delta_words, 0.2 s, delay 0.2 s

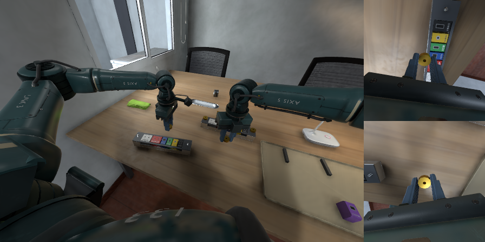R 181 372 333, 0 100 1, 100 0 3, 26. L -59 372 408, 0 100 0, -34 0 -94, 25. Base. Head 24 40. Camera 1227, 0 64 77, 100 0 0

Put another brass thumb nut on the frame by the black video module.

R right 0 close 26 L right 0 tipaway 0 close 25 B483551531 E499500
